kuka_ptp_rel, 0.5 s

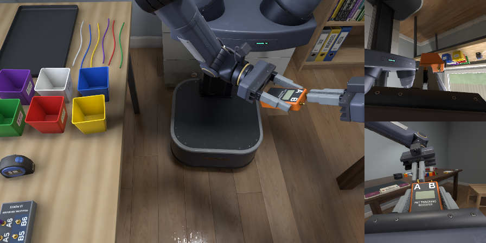R joints 0 71 10 122 133 79 -28, 438 87 188, 57 82 6, 82 -57 0, 60. L joints 30 55 35 79 0 84 -125, 449 132 212, -48 -69 -54, 78 -62 9, 8. Torso joints 538. Camera 882 -180 733, -55 0 -83, -3 100 2

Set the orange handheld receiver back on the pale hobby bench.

R: GRIP(49.6)
L: PTP_REL {A1 -8.66, A2 -3.39, A3 -15.03, A4 -0.07, A5 9.94, A6 0.76, A7 50.26}
L: GRIP(0.0)
